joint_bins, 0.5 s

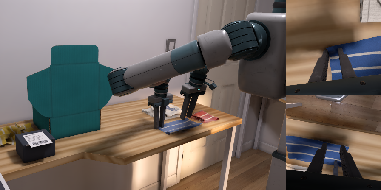R joints 77 0 -103 123 -118 93 -55, 375 85 99, 21 0 -98, 0 100 0, 35. L joints 60 35 -86 111 -117 85 75, 506 130 13, 1 -3 -100, -2 -100 3, 26. Torso joints 804. Base. Camera -411 1080 547, 71 -64 -27, -66 -75 6

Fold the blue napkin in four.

128 128 128 128 128 128 128 71 128 126 128 129 126 129 130 41 128 128 128 128
